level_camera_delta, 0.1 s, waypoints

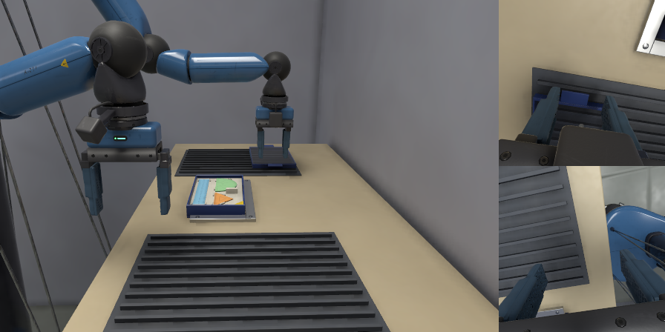R -176 223 540, 0 100 0, -100 0 -4, 91. L 66 260 996, 0 100 0, -100 0 -4, 55. Base. Camera 317, 0 29 96, 100 -1 0

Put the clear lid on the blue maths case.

R499500500 L506506508500500499500 B500499500
